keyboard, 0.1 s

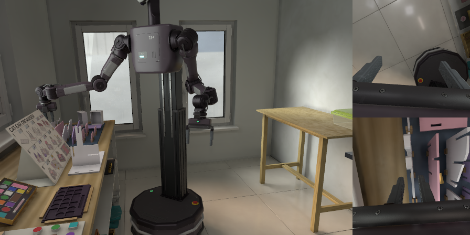R -851 374 1659, -4 97 25, 98 0 18, 26. L 106 418 1245, -5 99 -16, -94 0 34, 110. Base. Camera 1251, -1 22 97, 100 3 0

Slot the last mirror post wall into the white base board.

R> d1 f6
